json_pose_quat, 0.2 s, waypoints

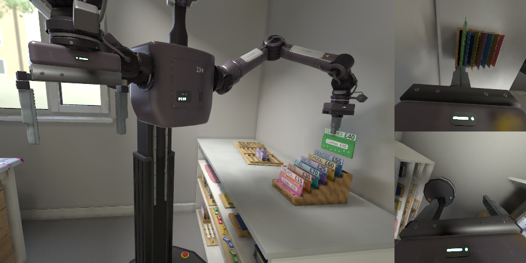R 320 -386 1133, 0 0 -100, 0 -100 0, 110. L 471 542 1065, 0 0 -100, -57 -82 0, 0. Base. Camera 663 -461 1198, -71 68 -19, 68 73 4
{"right": {"position": [0.320, -0.386, 1.133], "rotation": [0.002, -1.000, 0.000, 0.002], "gripper": 0.110}, "left": {"position": [0.471, 0.542, 1.065], "rotation": [0.000, -0.954, 0.301, 0.000], "gripper": 0.000}, "base": [0.000, 0.000, 0.000]}

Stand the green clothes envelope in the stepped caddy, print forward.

{"right": {"position": [0.316, -0.382, 1.135], "rotation": [0.000, -1.000, 0.000, 0.000]}, "left": {"position": [0.467, 0.546, 1.065], "rotation": [-0.001, -0.953, 0.301, -0.003]}, "base": [-0.002, 0.001, 0.001]}
